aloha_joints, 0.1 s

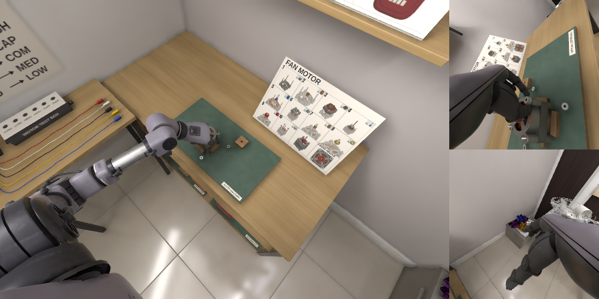R joints -3 7 135 -21 -100 67, 402 -362 246, 31 13 -94, 38 -92 0, 96, tips 15 -12 123, 26 105 124, 5 106 125, -16 106 122, -40 102 103. L joints -13 39 112 54 -48 -49, 449 377 103, 34 12 -93, -61 78 -12, 8, tips 14 -31 124, 22 -63 125, 5 -44 64, -12 -41 57, -28 -39 52. Torso joints 480. Base. Head 43 63. Camera 206 43 833, 33 31 -89, 68 -73 0
[-0.231, 0.684, 1.955, 0.946, -0.842, -0.861, 0.08, 0.014, -0.031, 0.124, 0.022, -0.063, 0.125, 0.005, -0.044, 0.064, -0.012, -0.041, 0.057, -0.028, -0.039, 0.052, -0.052, 0.123, 2.350, -0.370, -1.748, 1.163, 1.00, 0.015, -0.012, 0.123, 0.026, 0.105, 0.124, 0.005, 0.106, 0.125, -0.016, 0.106, 0.122, -0.040, 0.102, 0.103, 0.480, 0.000, 0.000, 0.000, 0.754, 1.101]

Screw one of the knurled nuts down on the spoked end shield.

[-0.249, 0.463, 2.004, 0.398, -0.862, -0.412, 0.08, 0.014, -0.031, 0.124, 0.022, -0.063, 0.125, 0.005, -0.044, 0.064, -0.012, -0.041, 0.057, -0.027, -0.040, 0.051, -0.050, 0.120, 2.348, -0.373, -1.748, 1.161, 1.00, 0.015, -0.012, 0.123, 0.026, 0.105, 0.124, 0.005, 0.106, 0.125, -0.016, 0.106, 0.122, -0.040, 0.102, 0.103, 0.480, 0.000, 0.000, 0.000, 0.754, 1.101]
